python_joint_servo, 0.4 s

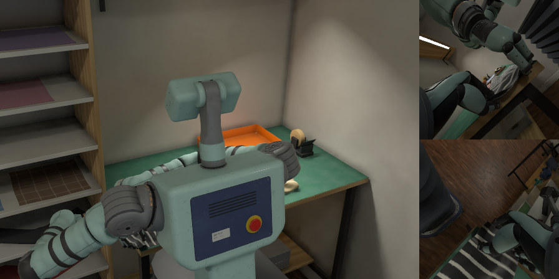R joints 84 4 -80 85 101 -100 39, 340 113 19, 0 -57 -82, 1 82 -57, 20, tips 13 23 105, 18 55 106, 4 57 105. L joints 30 50 -35 90 149 -68 -73, 433 137 13, -1 -62 -79, 0 79 -62, 0, tips 13 -26 104, 17 -38 104, 3 -37 104. Torso joints 196. Base. Camera -853 535 1013, 78 -44 -44, -48 -88 2
right.servo_j([1.463, 0.077, -1.392, 1.481, 1.756, -1.744, 0.676])
right.gripper.move(0.020)
right.move_thumb(0.013, 0.023, 0.105)
right.move_index(0.018, 0.055, 0.106)
right.move_middle(0.004, 0.057, 0.105)
left.servo_j([0.525, 0.870, -0.618, 1.576, 2.604, -1.191, -1.279])
left.gripper.move(0.000)
left.move_thumb(0.013, -0.026, 0.104)
left.move_index(0.017, -0.038, 0.104)
left.move_middle(0.003, -0.037, 0.104)
torso.move(0.196)
base.move(0.000, 0.000, 0.000)

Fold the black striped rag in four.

right.servo_j([1.462, 0.078, -1.393, 1.483, 1.756, -1.745, 0.677])
right.gripper.move(0.013)
right.move_thumb(0.013, 0.031, 0.105)
right.move_index(0.018, 0.054, 0.106)
right.move_middle(0.004, 0.058, 0.105)
left.move_thumb(0.014, -0.041, 0.099)
left.move_index(0.016, -0.028, 0.099)
left.move_middle(0.004, -0.032, 0.102)
